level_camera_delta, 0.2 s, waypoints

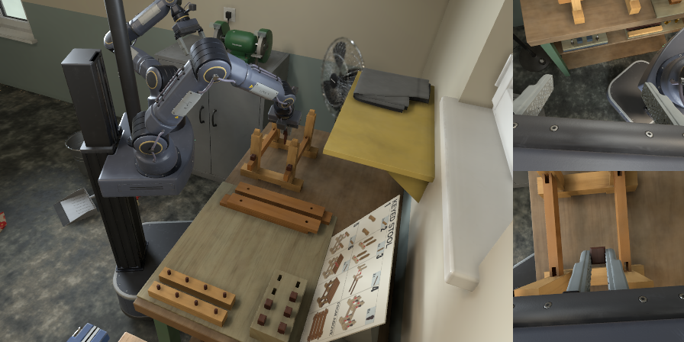R 152 707 1139, 17 89 43, 93 0 -37, 17. L -232 553 1532, 47 79 -39, -63 0 -77, 110. Base. Camera 928, 3 62 78, 100 -5 0

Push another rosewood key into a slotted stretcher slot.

R530514546500500499483
